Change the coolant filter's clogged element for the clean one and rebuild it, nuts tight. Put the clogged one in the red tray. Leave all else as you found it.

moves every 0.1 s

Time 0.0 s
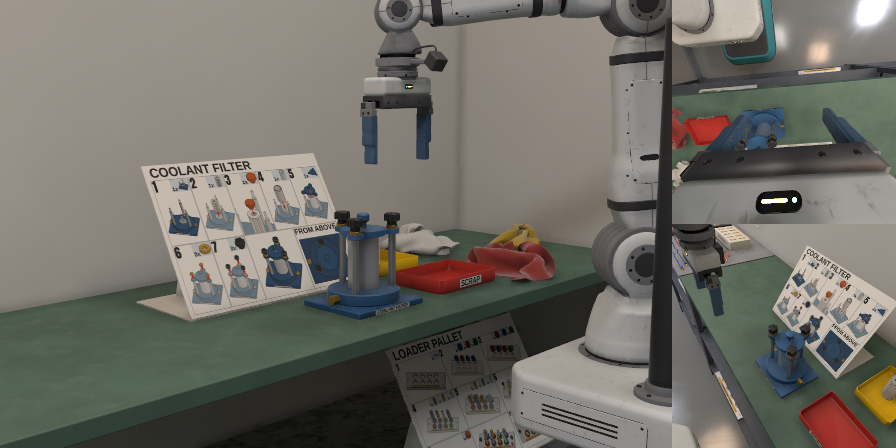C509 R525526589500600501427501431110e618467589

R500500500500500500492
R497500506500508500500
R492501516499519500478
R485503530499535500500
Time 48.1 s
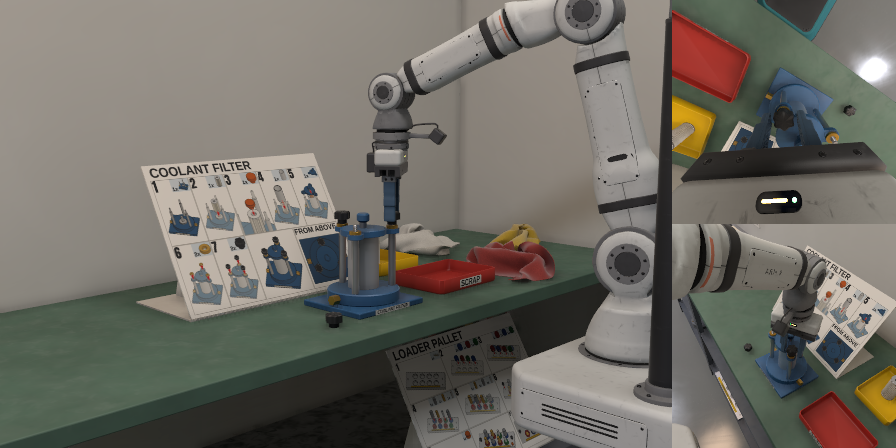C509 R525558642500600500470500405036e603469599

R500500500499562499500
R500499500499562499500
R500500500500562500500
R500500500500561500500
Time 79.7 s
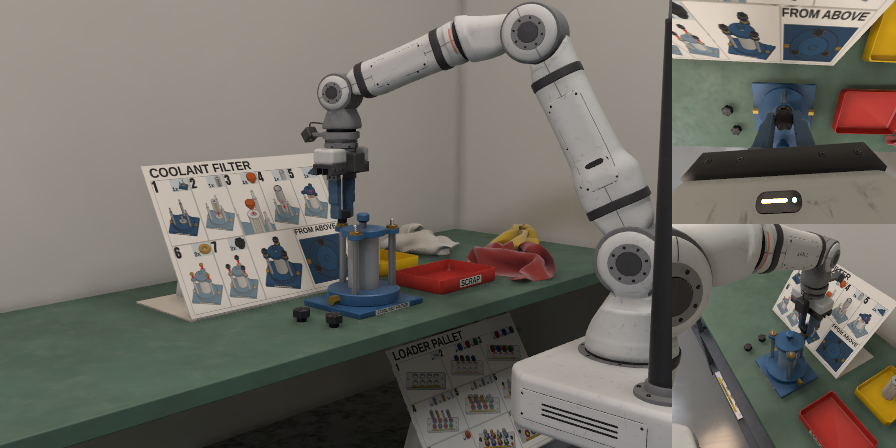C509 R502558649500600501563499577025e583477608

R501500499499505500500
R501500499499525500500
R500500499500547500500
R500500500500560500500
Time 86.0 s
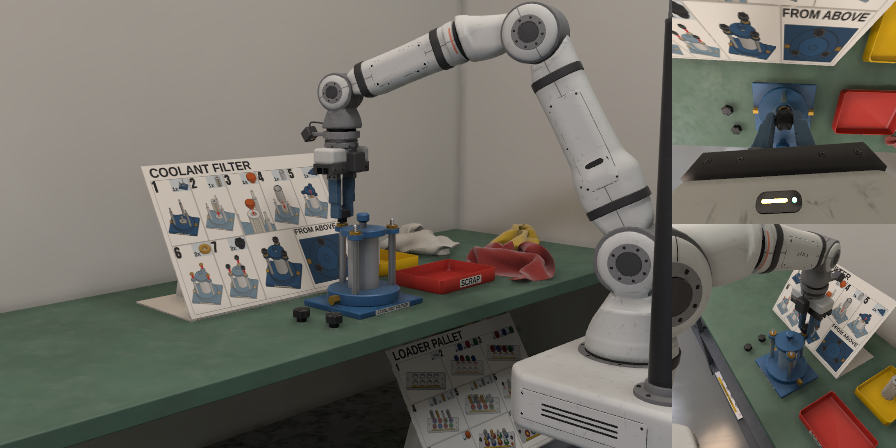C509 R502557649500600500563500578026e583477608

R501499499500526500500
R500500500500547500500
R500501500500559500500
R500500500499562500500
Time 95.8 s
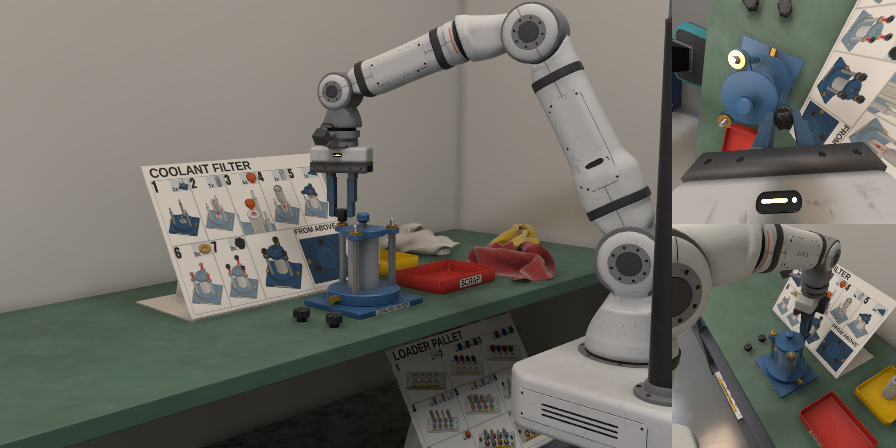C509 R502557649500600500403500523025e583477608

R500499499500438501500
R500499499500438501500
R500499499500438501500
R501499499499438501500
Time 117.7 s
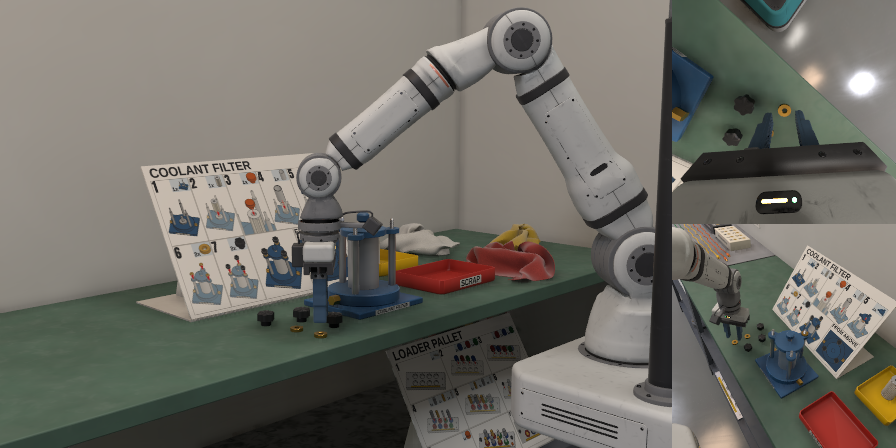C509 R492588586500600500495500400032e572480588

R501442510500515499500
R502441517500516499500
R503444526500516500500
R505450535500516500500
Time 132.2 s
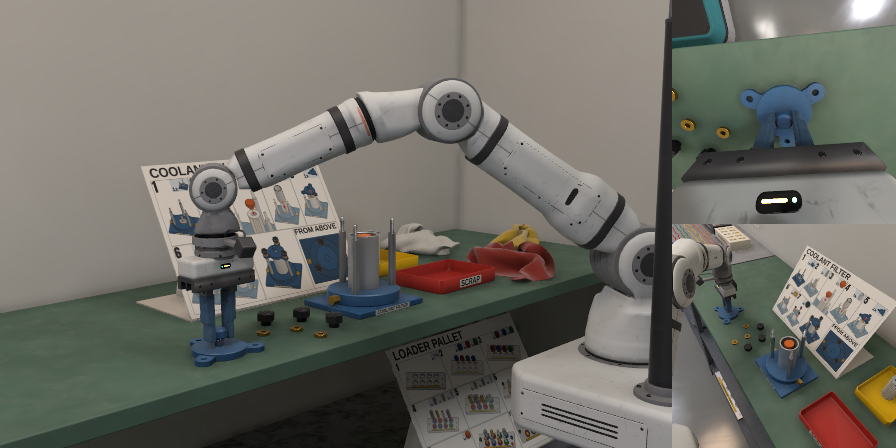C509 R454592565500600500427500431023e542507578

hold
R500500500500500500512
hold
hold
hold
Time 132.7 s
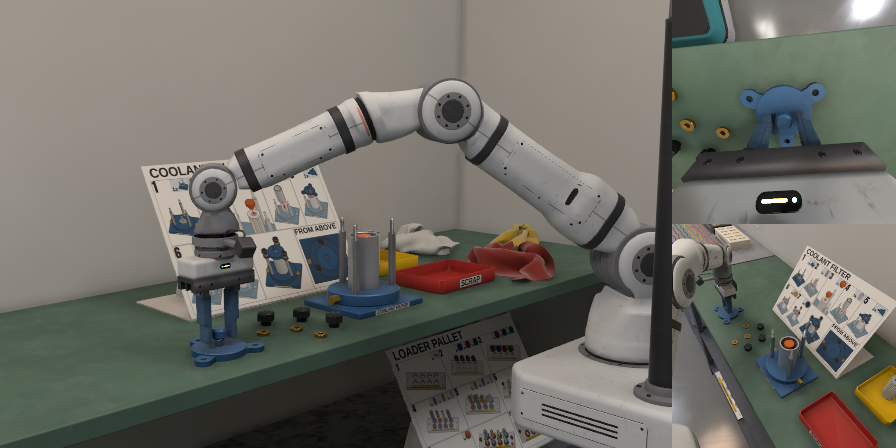C509 R454592565500600500427500431035e542507578

R500498500
R500491501
R500483501
R501476501
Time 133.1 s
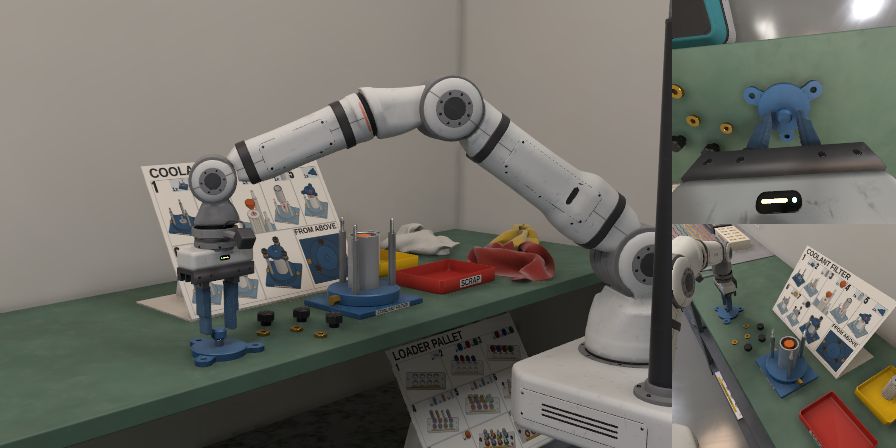C509 R454587565500600500427500431035e543506578

R502468502500500500505
R505456506
R510448514500500500509
R518447524
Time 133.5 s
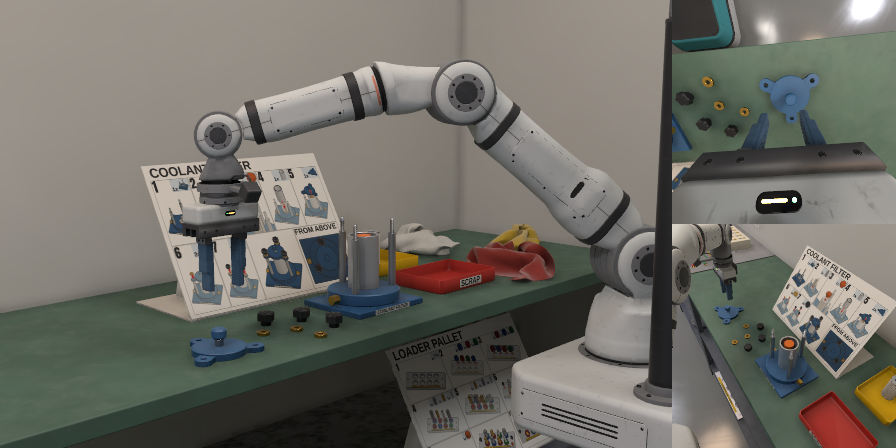C509 R457569569500600500427500431044e547500580

R525454533500500500505
R532463540
R536473545500500499504
R538481548
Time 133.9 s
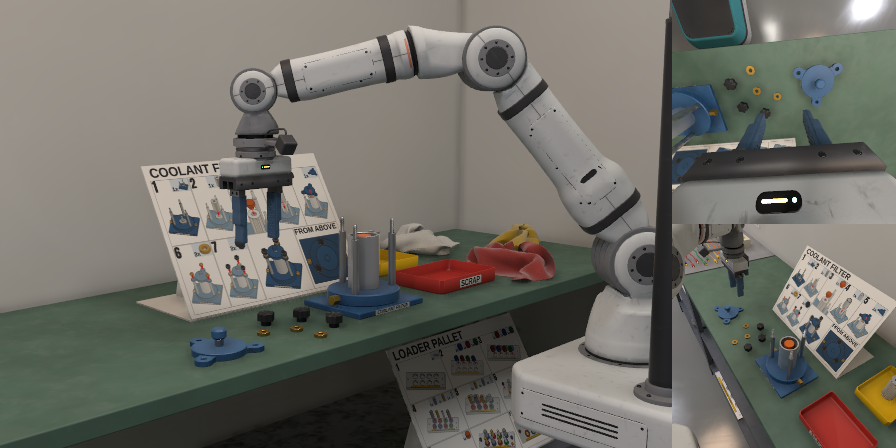C509 R470555586500600500427500431053e561487587

R539488550500500499504
R540494551
R540497551501500500505
R540499551
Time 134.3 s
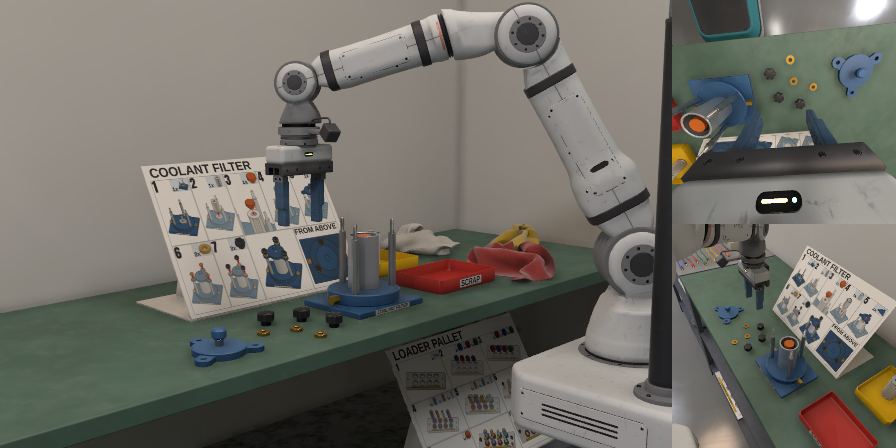C509 R486553606500600500427500431062e575478594

R540499550500500500504
R539499551
R539500550501500499504
R538500549
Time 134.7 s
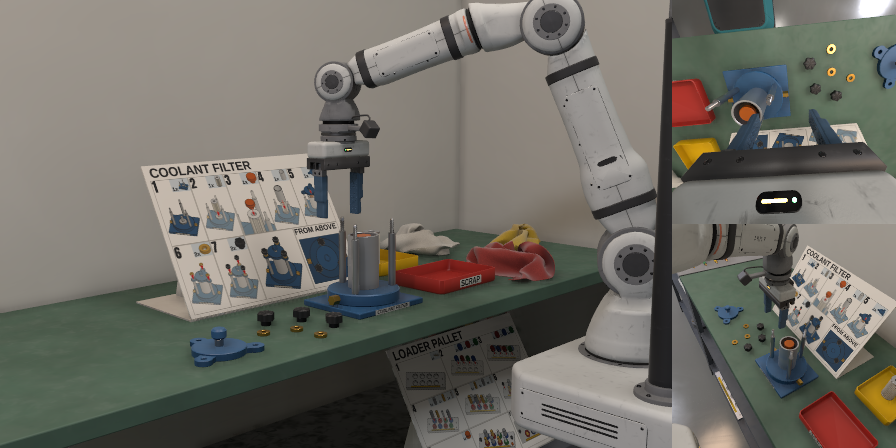C509 R503553627500600500427500431070e588473599

R534501543501500500500
R525503532
R515505519
R505503508
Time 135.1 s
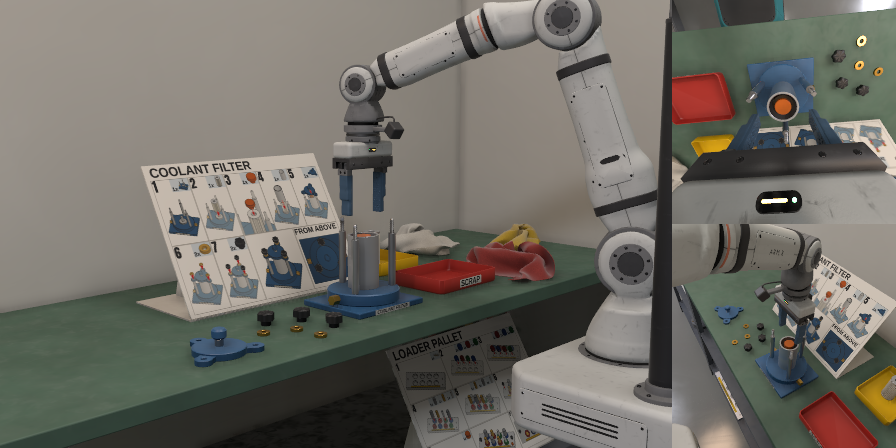C509 R512554638500600500427500431070e594472601

R501501502500500499503
R500500500
hold
hold
hold
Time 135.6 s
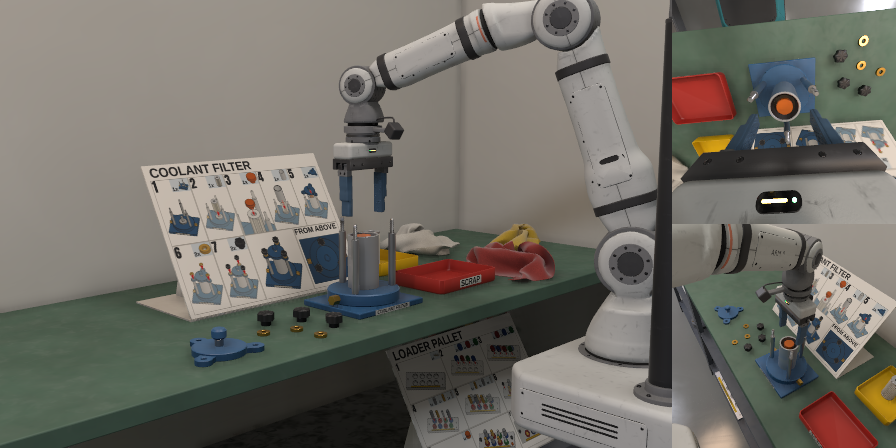C509 R512554638500600500427500431073e594472601

R500511500
R500522500
R500533500500500500497
R500536500
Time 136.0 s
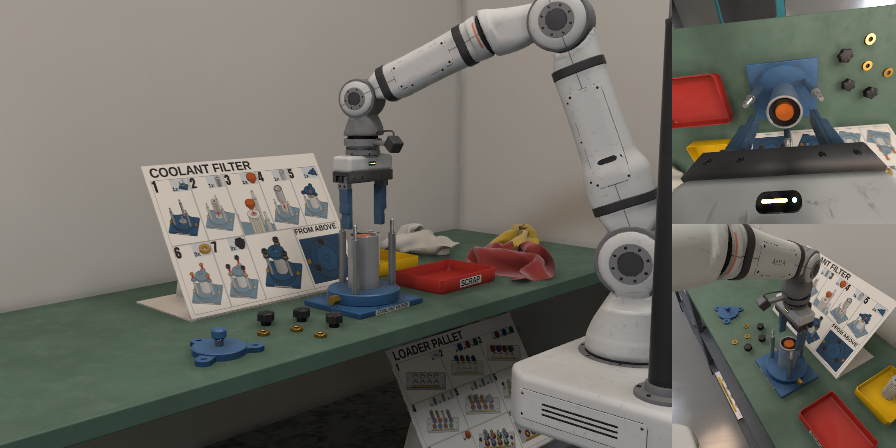C509 R512562639500600500427500431073e592472602

R501531499
R501521500
R501510500
hold
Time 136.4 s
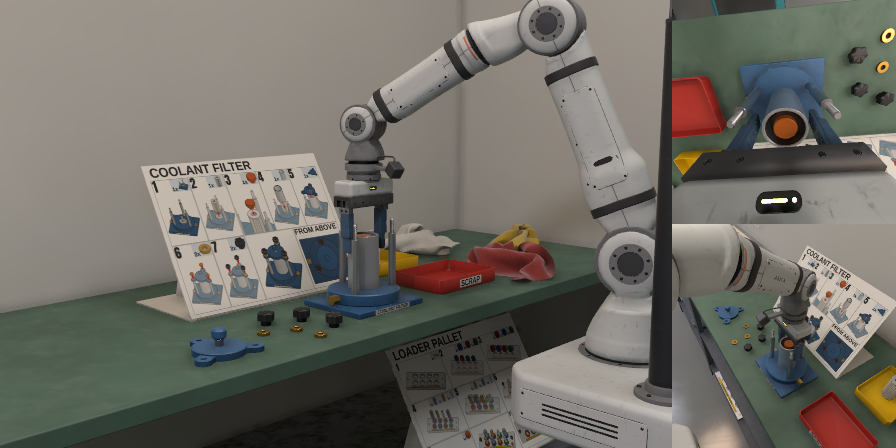C509 R512572639500600500427500431070e589474604

hold
R500500500500500500478
hold
hold
hold
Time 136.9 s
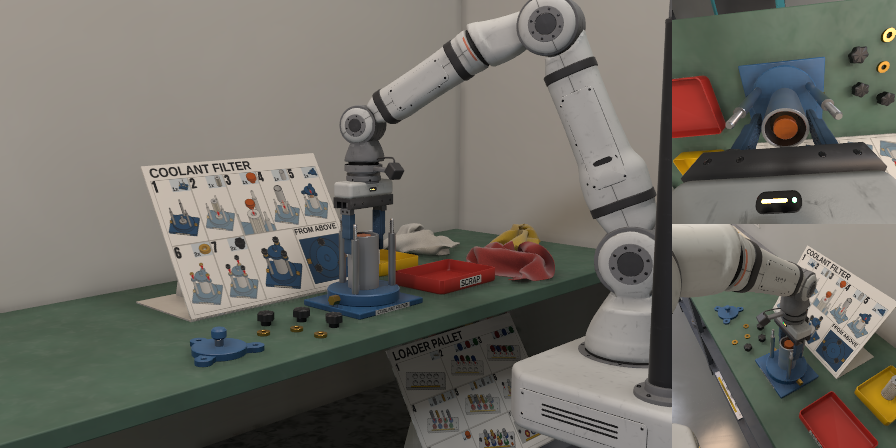C509 R512572639500600500427500431059e588474604

hold
hold
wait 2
R500488500
R500475500
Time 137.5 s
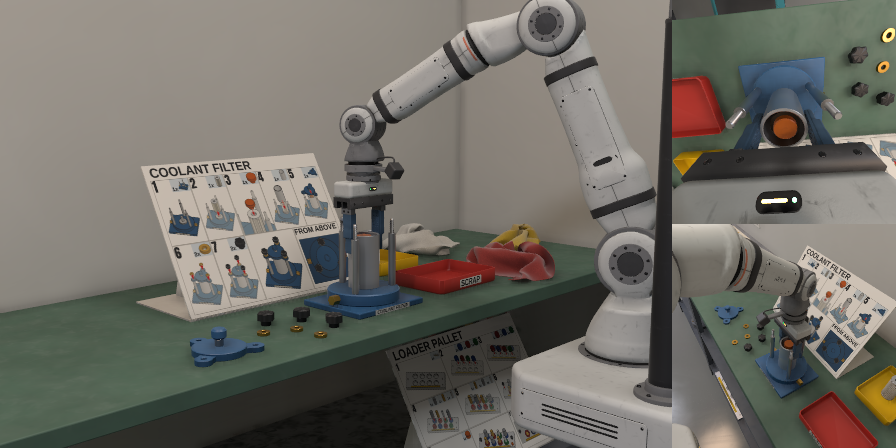C509 R512571639500600500427500431057e589474604

R500461500
R500454499
R499450500
R499450500
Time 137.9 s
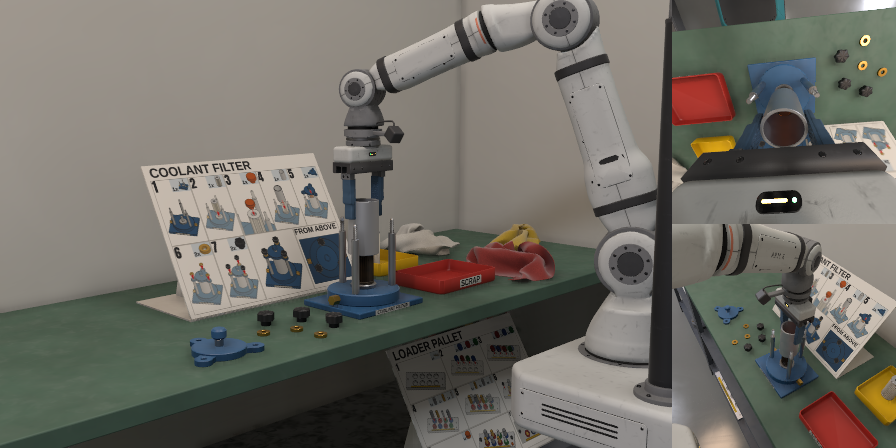C509 R512553638500600500427500431057e594472601

R498452499
R495455497
R482462487
R467472476
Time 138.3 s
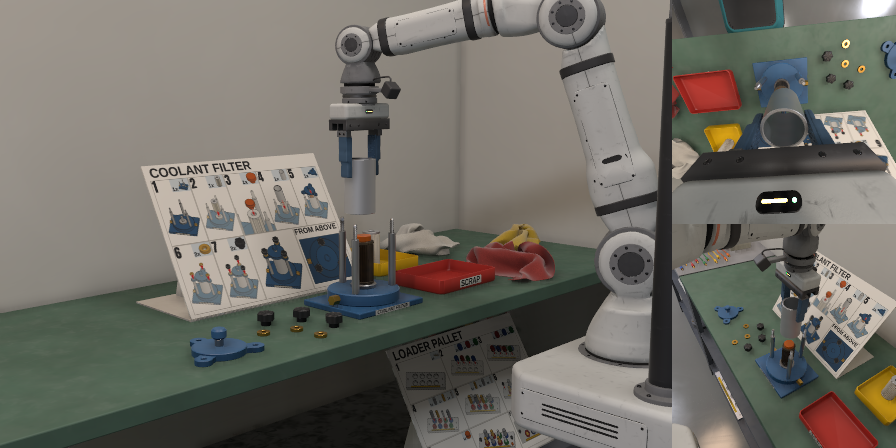C509 R510535637500600500427500432057e595471600

R453485466
R446494462
R444501461
R444507460
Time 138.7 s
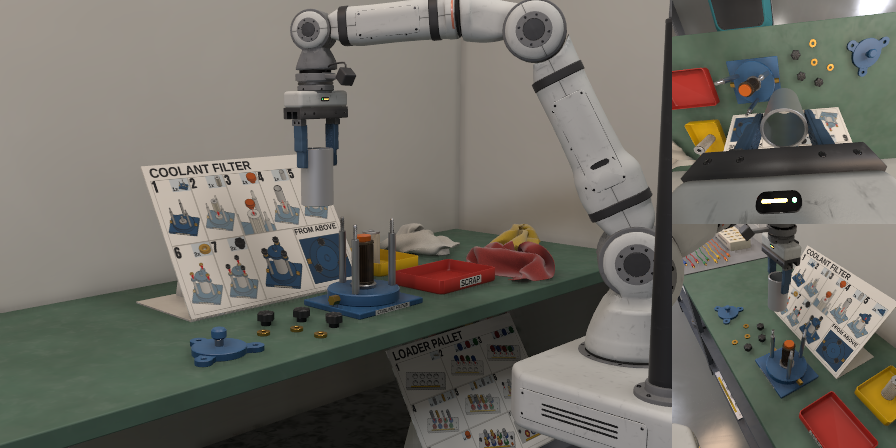C509 R489531622501600501427501432057e578477600

R446514461
R448521462
R451530465
R455539468
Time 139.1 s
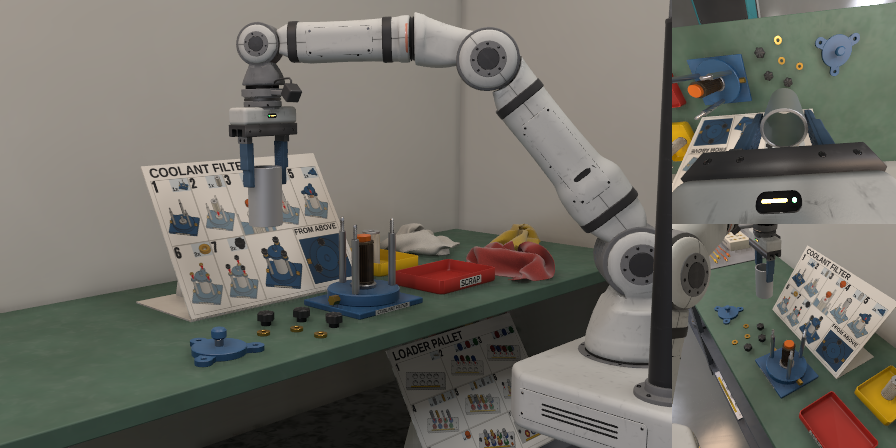C509 R467539607501600500427501432057e559489596

R462549473
R470556479
R480562486
R487563491
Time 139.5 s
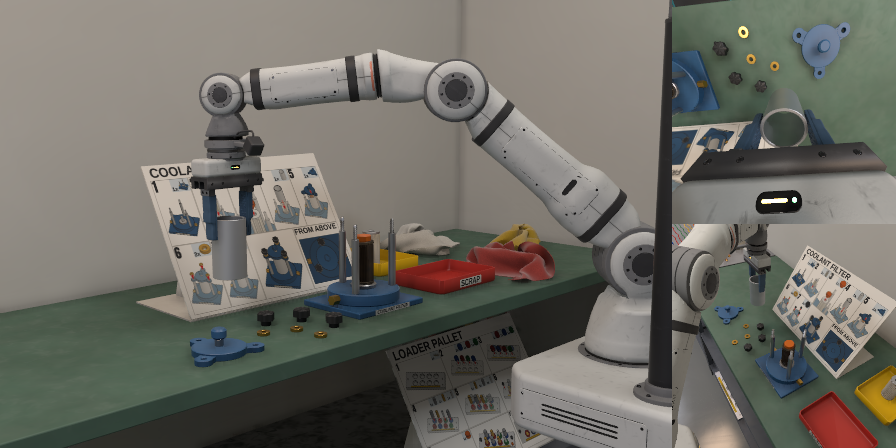C509 R454561598501600500427501431057e547500593

R493554495
R497541498
R500526500
R501516501
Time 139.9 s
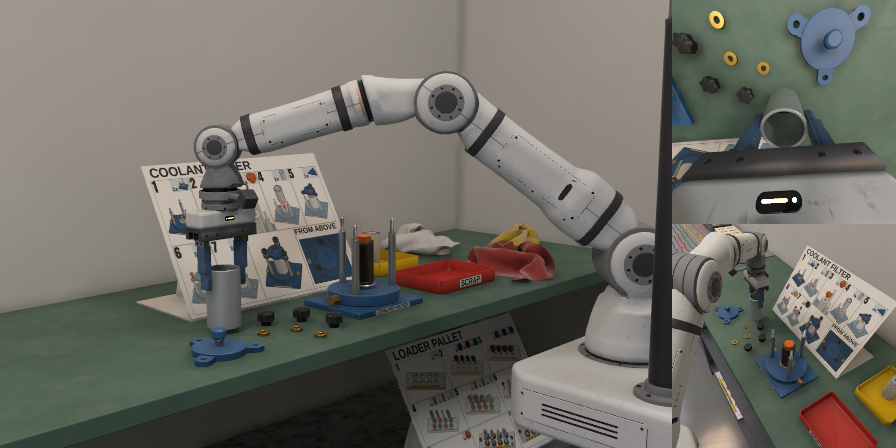C509 R452579596500600500427500431057e543504592

R501507501
R501502500
hold
hold
R500499500500500500500
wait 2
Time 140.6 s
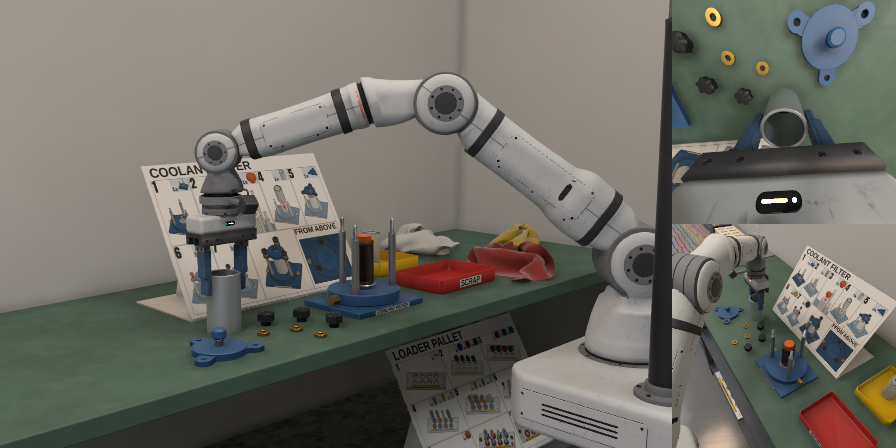C509 R452580596500600500427500431057e543504592

hold
R500500500500500500513
hold
hold
hold
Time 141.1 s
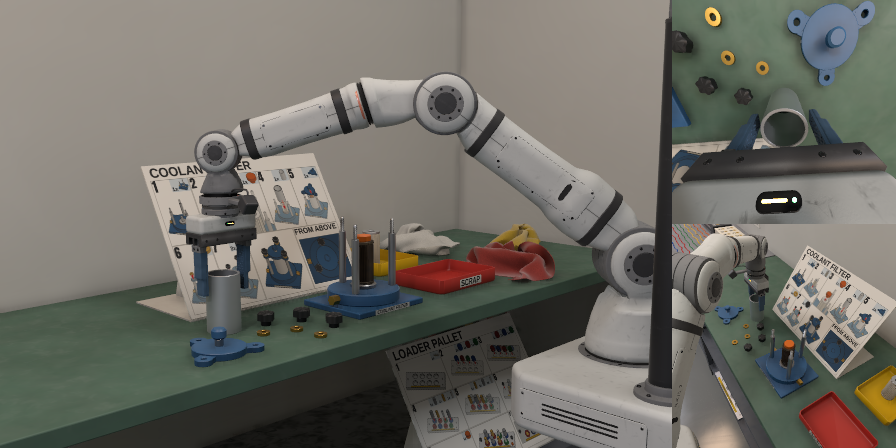C509 R452580596500600500427500431070e543504592

hold
R501495500
R501487500
R501479500
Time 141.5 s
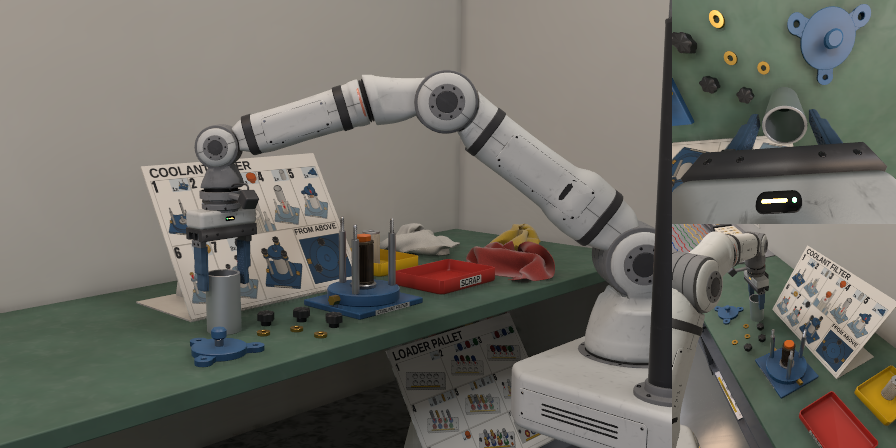C509 R452577596500600500427500431070e544504592

R500475500
R499472500
R500471500500500500496
R508469505
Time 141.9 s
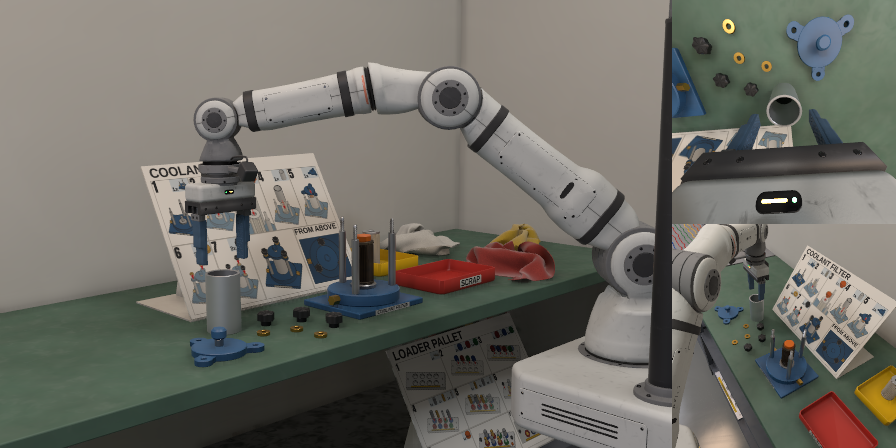C509 R452566596500600500427500431070e545502592

R517466512500500499492
R531468522
R541475530500500500495
R549484535
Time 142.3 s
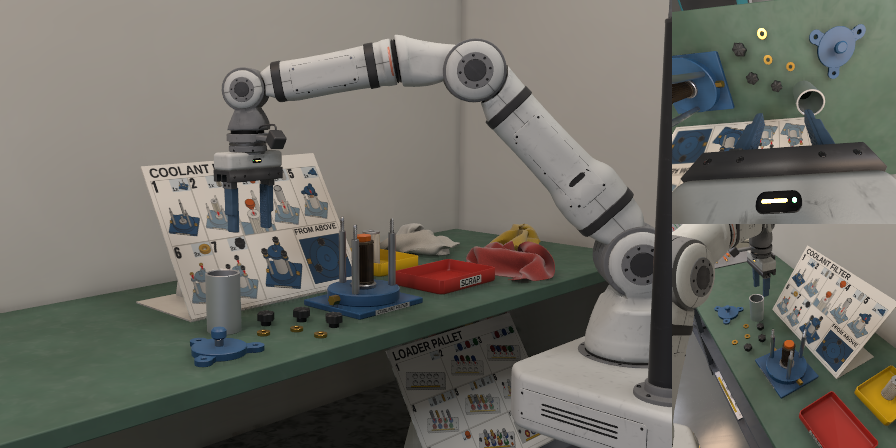C509 R466555606500600500427500431057e556492595

R552490537500500500495
R552496537
R551498536500500499495
R551499536
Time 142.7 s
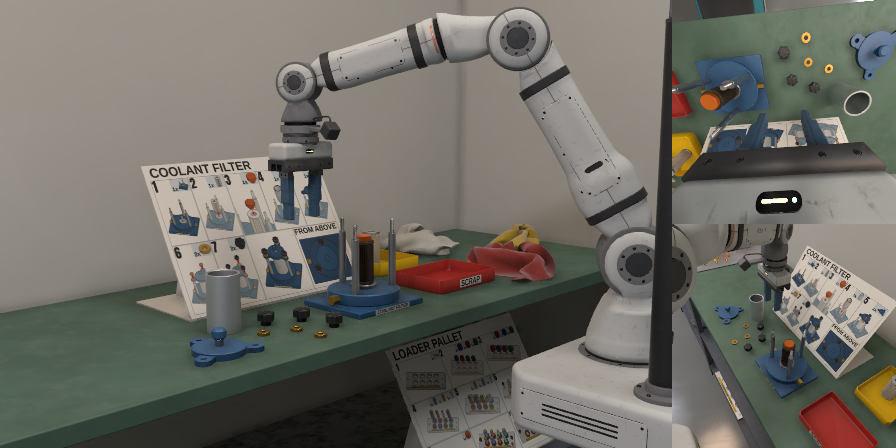C509 R487553621500600500427500431047e574479599

R551499537500500500496
R550499536
R548500534
R538502527501500499500
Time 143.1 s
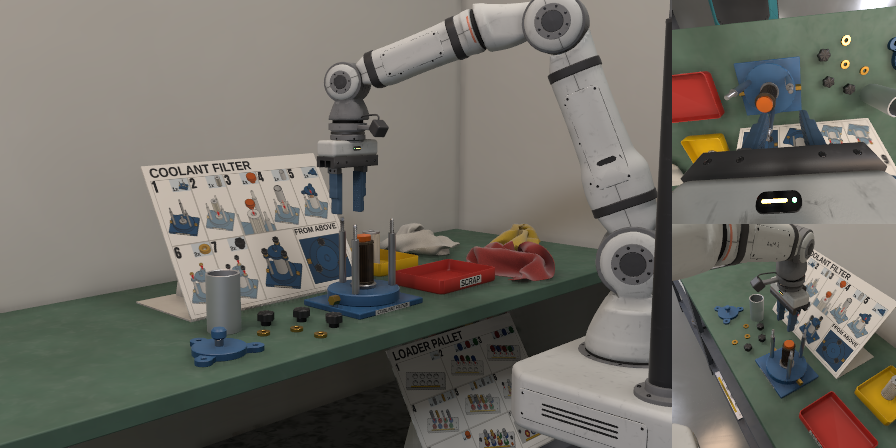C509 R507553635499600500427499431043e590473601

R527504519
R514504510
hold
hold
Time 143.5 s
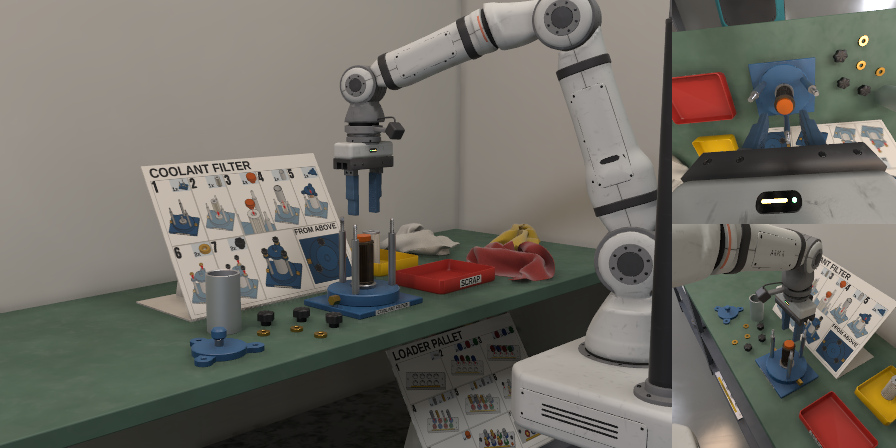C509 R512554638500600500427500431043e594472601

hold
R500511500500500500497
R500522500
R499528500
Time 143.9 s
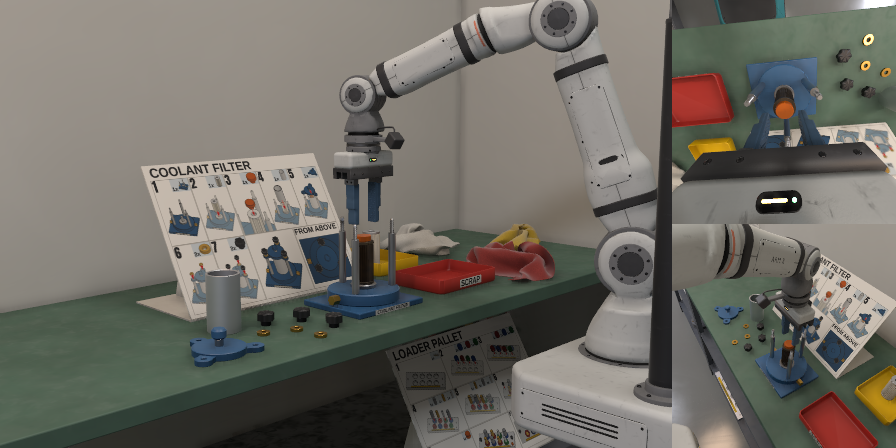C509 R512560638500600500427500431040e593472602

R499525500
R500517500
R500509500
R500503500
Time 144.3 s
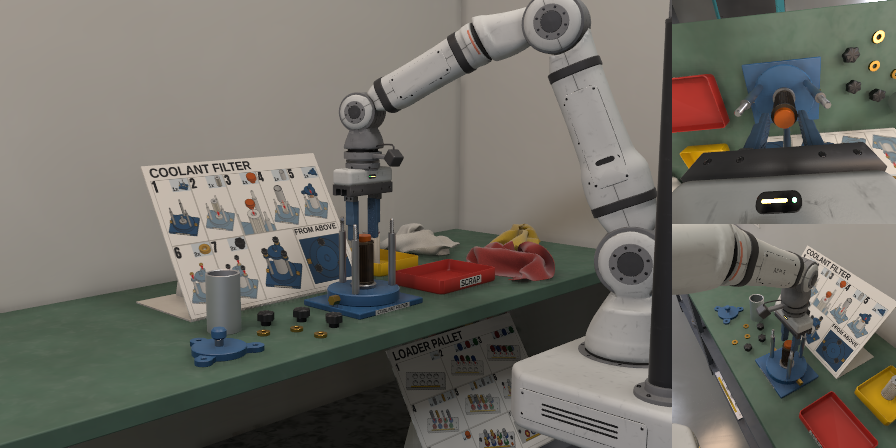C509 R512566639500600500427500431040e590473603

hold
hold
R500499500500500500482
hold
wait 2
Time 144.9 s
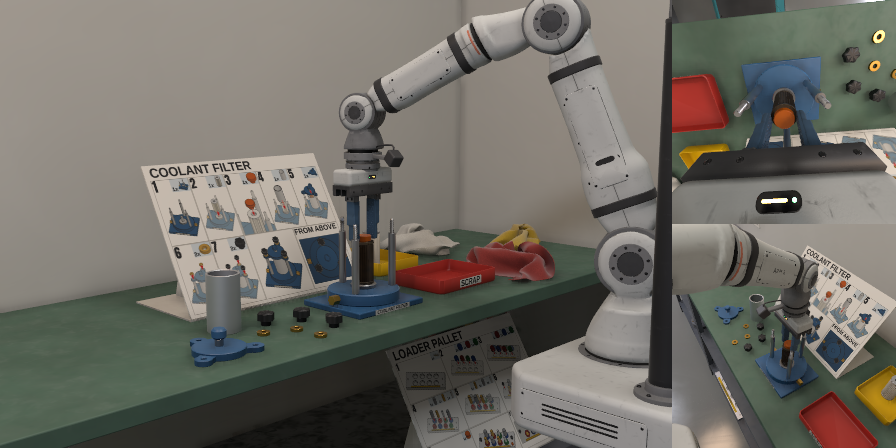C509 R512566638500600500427500431031e590473603

hold
hold
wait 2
R500492500
R500483500
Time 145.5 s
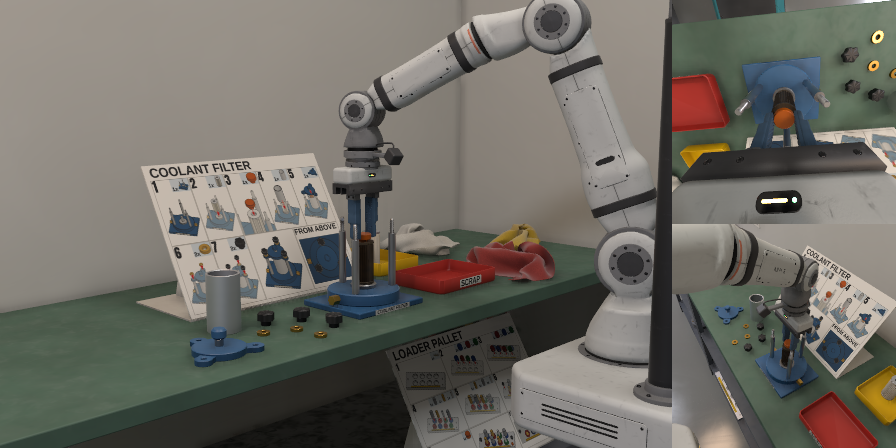C509 R512565639500600500427500431028e591473603

R499469499
R498461495
R493463488
R488472478
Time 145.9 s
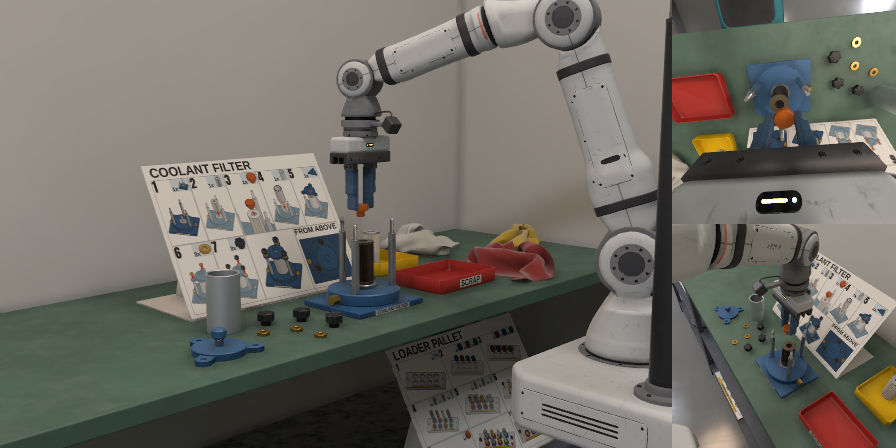C509 R510550635500600500427500431028e594472601

R481486465
R476495454
R472500446
R469500443
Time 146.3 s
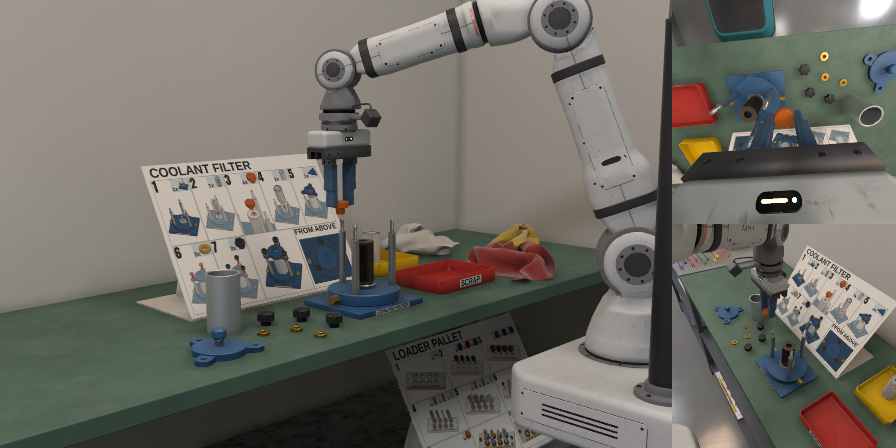C509 R500548616500600501427501431028e590472597

R469500442
R469500442
R470501443
R471501446
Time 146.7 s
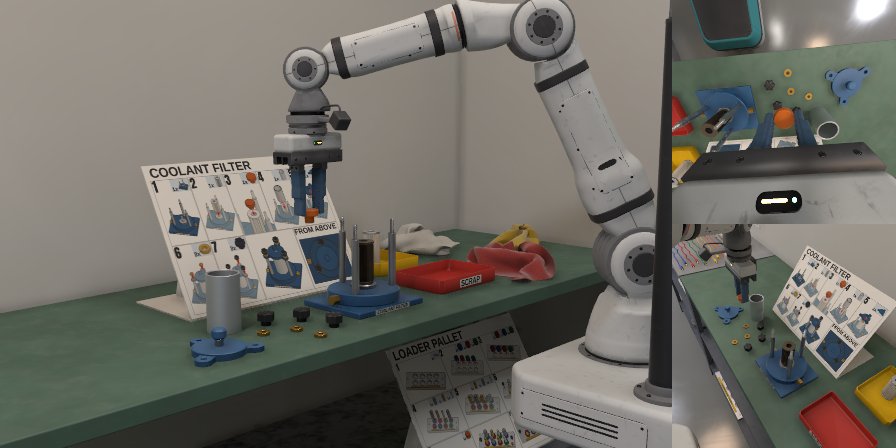C509 R487548593500600501427501431028e580476591

R477502456
R483506468
R489521480
R493539487
